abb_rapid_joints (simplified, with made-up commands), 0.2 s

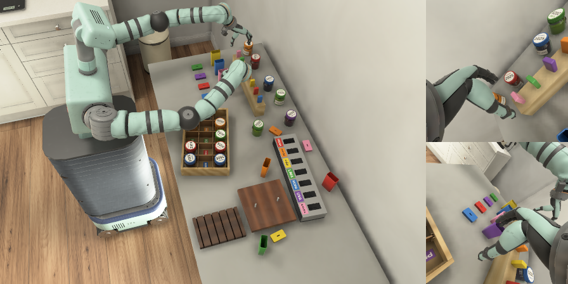R joints 91 31 -51 50 135 -100 -28, 613 -34 985, 0 -1 -100, -9 100 -1, 72, tips 13 -3 105, 17 81 106, 3 81 106. L joints 95 36 -56 38 88 -75 38, 755 209 1000, 0 -1 -100, -100 9 0, 72, tips 13 3 104, 17 -82 106, 4 -82 105. Torso joints 200. Base. Camera 258 -1086 2158, 15 54 -82, 96 -26 0
T_ROB_R: MoveAbsJ [91.1,30.8,-50.8,50.2,135.2,-99.8,-28.2], v10, fine, tool0;
T_ROB_R: g_MoveTo 72.0;
T_ROB_R: Set_thumb [12.8,-3.5,104.7];
T_ROB_R: Set_index [17.4,80.9,105.8];
T_ROB_R: Set_middle [3.2,81.3,105.6];
T_ROB_L: MoveAbsJ [94.8,36.2,-56.3,38.3,88.3,-75.4,38.3], v10, fine, tool0;
T_ROB_L: g_MoveTo 72.5;
T_ROB_L: Set_thumb [12.7,3.3,104.5];
T_ROB_L: Set_index [17.4,-81.8,105.6];
T_ROB_L: Set_middle [3.9,-81.8,105.1];
Set_torso [200.2];
Set_base [0.0,0.0,0.0];

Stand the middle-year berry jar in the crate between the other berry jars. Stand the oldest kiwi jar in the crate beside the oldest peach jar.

T_ROB_R: MoveAbsJ [90.9,31.0,-50.6,49.6,135.4,-100.0,-28.7], v300, fine, tool0;
T_ROB_R: g_MoveTo 71.8;
T_ROB_R: Set_thumb [12.9,-3.2,104.7];
T_ROB_R: Set_index [17.4,80.6,105.8];
T_ROB_R: Set_middle [3.2,81.5,105.6];
T_ROB_L: MoveAbsJ [95.2,35.3,-56.5,37.1,88.2,-75.4,38.0], v300, fine, tool0;
T_ROB_L: g_MoveTo 72.6;
T_ROB_L: Set_thumb [12.7,3.8,104.9];
T_ROB_L: Set_index [17.3,-81.7,105.6];
T_ROB_L: Set_middle [4.0,-82.4,105.1];
Set_base [16.8,-35.7,0.0];
